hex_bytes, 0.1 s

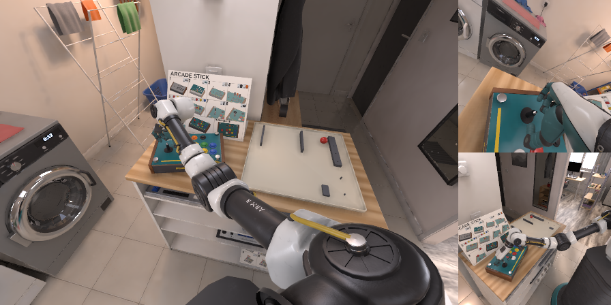R -253 523 595, 0 100 0, -88 0 47, 32, tips 16 14 107, 16 79 108, 6 43 78, -10 40 66, -21 39 59. Base. Head -38 42. Camera 611, 1 69 73, 100 -2 0

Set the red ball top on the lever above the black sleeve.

7FD7FB7AD800800800AB1800800800800800800800800800800800800800800800800800800800800
